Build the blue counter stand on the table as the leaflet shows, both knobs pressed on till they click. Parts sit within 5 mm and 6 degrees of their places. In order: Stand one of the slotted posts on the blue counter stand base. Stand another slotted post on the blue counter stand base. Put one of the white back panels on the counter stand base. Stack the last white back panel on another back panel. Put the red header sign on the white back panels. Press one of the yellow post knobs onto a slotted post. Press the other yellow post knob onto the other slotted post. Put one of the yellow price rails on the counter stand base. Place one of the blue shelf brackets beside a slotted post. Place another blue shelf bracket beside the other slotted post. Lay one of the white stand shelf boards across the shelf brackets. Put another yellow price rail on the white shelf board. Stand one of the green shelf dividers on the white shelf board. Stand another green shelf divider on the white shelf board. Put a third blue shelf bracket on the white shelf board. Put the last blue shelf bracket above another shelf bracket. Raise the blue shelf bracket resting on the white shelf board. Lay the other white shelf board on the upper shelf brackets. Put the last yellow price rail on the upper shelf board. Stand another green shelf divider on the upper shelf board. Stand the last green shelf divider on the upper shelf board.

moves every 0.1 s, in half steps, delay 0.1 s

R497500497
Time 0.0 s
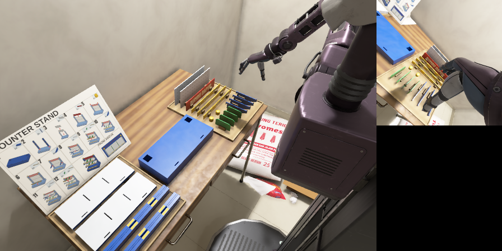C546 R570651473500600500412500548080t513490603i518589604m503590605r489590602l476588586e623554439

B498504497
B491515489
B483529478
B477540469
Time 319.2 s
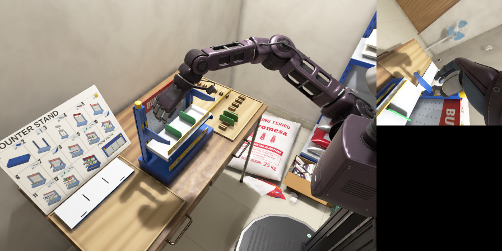C546 R487638395475596514438495422014t512526605i518553606m503552605r490553603l477554592e572600429

R503498497
hold
hold
hold
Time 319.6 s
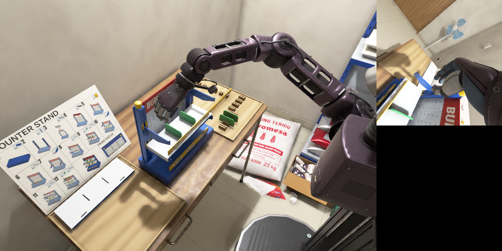C546 R487638395475596513437494423014t512526605i518553606m503552605r490553603l477554592e574598430

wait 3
B501502500
B503507499
B507516498
R497500492 B511524497
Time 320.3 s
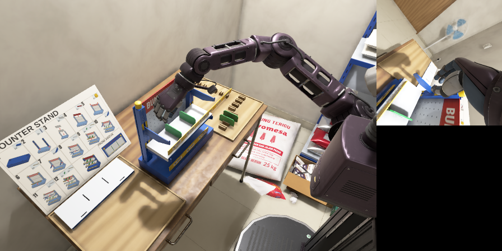C546 R486637394475596513437494423014t512526605i518553606m503552605r490553603l477554592e573598429

B514532496
B517539495
B520545494
B523550493
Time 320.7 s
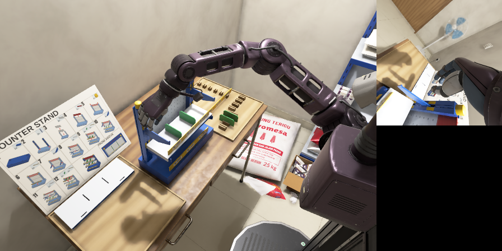C546 R474638385475596514436494424014t512526605i518553606m503552605r490553603l477554592e563598420

B525556492
B527560492
B527562492
B528563492
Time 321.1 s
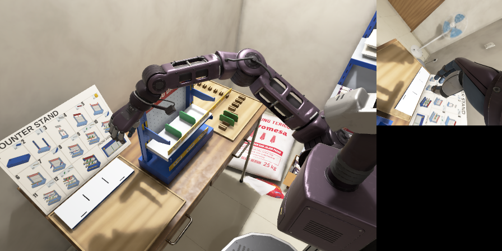C546 R454638371476596514434495425014t512526605i518553606m503552605r490553603l477554592e545598405

B529565491
B529564492
B528563492
B527559492
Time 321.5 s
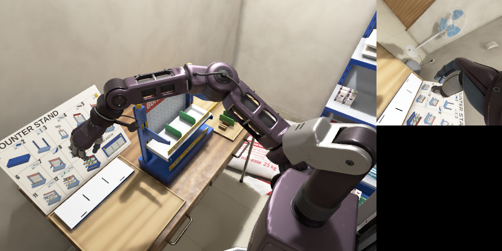C546 R432638356476596515432494427014t512526605i518553606m503552605r490553603l477554592e523598388

B525555492
B523551493
B520547494
B518540495
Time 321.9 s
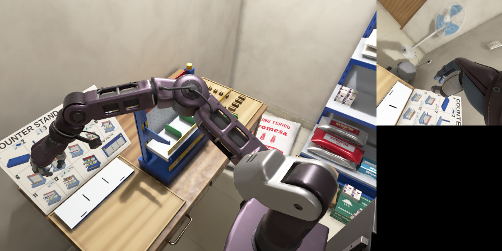C546 R412638344476596516430495428014t512526605i518553606m503552605r490553603l477554592e504598373

R504498500 B515534496
B511525497
B507517498
B504509498
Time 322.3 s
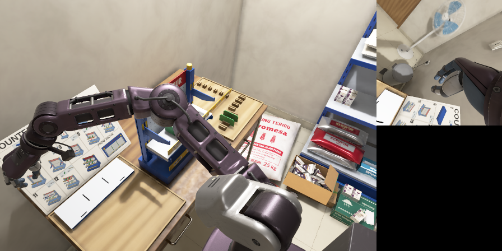C546 R401638337477596516430495429014t512526605i518553606m503552605r490553603l477554592e492598364

hold
hold
hold
hold
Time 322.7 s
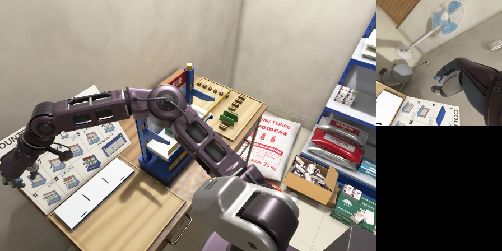C546 R400638337476596516429494429014t512526605i518553606m503552605r490553603l477554592e490598363

hold
hold
hold
R506500516498508499500t500495500i500505500m500505501r500505499l500506500
